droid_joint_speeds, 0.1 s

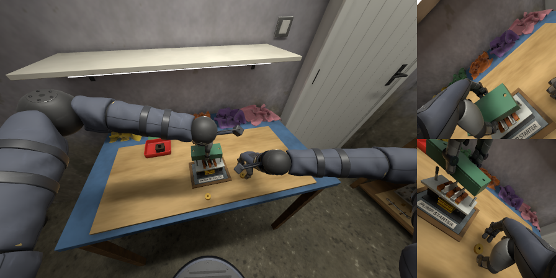R joints 88 55 -108 129 38 -63 79, 467 -168 56, 0 1 -100, 98 18 0, 35, tips 15 22 125, 23 72 125, 6 72 125, -10 40 66, -22 39 60. L joints 101 17 -105 108 59 -81 102, 516 -7 143, 1 0 -100, -100 -8 -1, 53, tips 15 -11 124, 23 -79 125, 6 -79 125, -10 -42 56, -22 -42 51. Torso joints 651. Base. Head -2 43. Camera 133 -4 567, 73 -2 -69, -3 -100 0

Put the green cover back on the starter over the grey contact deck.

[0.01, 0.01, 0.00, 0.01, 0.01, 0.00, -0.01, 0.62, 0.000, 0.000, 0.000, 0.000, 0.000, 0.000, 0.000, 0.000, 0.000, 0.000, 0.000, 0.000, 0.000, 0.000, 0.000, -0.01, -0.15, -0.03, 0.04, -0.01, -0.15, 0.31, 0.60, 0.000, 0.000, 0.000, 0.000, 0.000, 0.000, 0.000, 0.000, 0.000, 0.000, 0.000, 0.000, 0.000, 0.000, 0.000, -0.004, 0.000, 0.000, 0.00, 0.00, 0.00]
